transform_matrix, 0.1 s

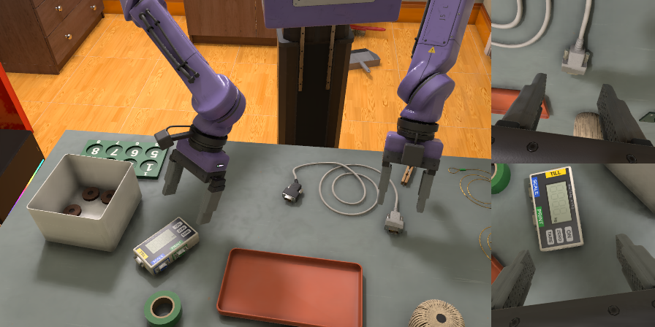R 605 -350 65, 33 -37 -87, -74 -67 0, 94. L 628 51 63, 47 -17 -86, 34 94 0, 60. Camera 1180 -227 718, -72 -1 -70, 4 100 -5
right matrix: 0.580 -0.744 0.331 0.605 -0.647 -0.668 -0.369 -0.350 0.496 -0.001 -0.869 0.065; gripper: 0.094
left matrix: -0.812 0.344 0.472 0.628 0.297 0.939 -0.174 0.051 -0.503 -0.001 -0.864 0.063; gripper: 0.060

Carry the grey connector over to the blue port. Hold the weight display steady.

right matrix: 0.575 -0.744 0.341 0.628 -0.645 -0.668 -0.371 -0.351 0.504 -0.007 -0.864 0.067
